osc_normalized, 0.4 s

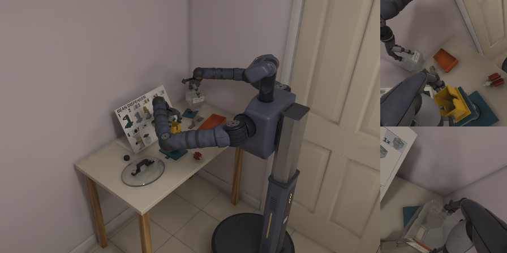R 693 -281 223, -10 -18 -98, 89 -47 -1, 85, tips 15 -4 124, 24 95 125, 6 96 125, -10 43 56, -22 42 51. L 569 85 207, 2 1 -100, 6 100 1, 52, tips 15 -12 124, 24 -79 125, 6 -79 125, -10 -42 56, -22 -42 51. Base. Camera -615 1427 1441, 51 -64 -57, -78 -62 0

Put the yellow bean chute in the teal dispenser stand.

[0.000, 0.000, 0.000, 0.000, 0.000, 0.000, -0.45, 0.000, 0.000, 0.000, 0.000, 0.000, 0.000, 0.000, 0.000, 0.000, 0.000, 0.000, 0.000, 0.000, 0.000, 0.000, -0.004, 0.000, -0.096, 0.000, 0.000, 0.000, 0.21, 0.000, 0.000, 0.000, 0.000, 0.000, 0.000, 0.000, 0.000, 0.000, 0.000, 0.000, 0.000, 0.000, 0.000, 0.000, 0.000, 0.000, 0.000]
